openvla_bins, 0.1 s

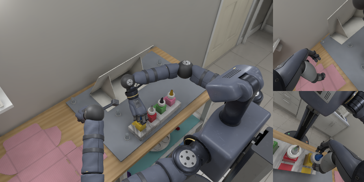R 23 145 1209, 0 67 74, 51 64 -58, 38, tips 14 17 125, 24 71 126, 6 69 126, -10 40 66, -21 39 59. L -206 145 1045, -1 67 74, 59 60 -53, 48, tips 15 -15 125, 24 -78 126, 6 -78 125, -10 -41 66, -21 -39 59. Base. Camera 1985, 1 -67 -74

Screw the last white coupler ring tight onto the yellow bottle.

128 128 128 128 155 157 51 129 136 126 128 124 127 128 124 127 128 128 126 128 128 126 128 128 128 128 128 128 126 128 128 128 128 128 128 128 128 128 128 128 128 128 128 128 128 128 128
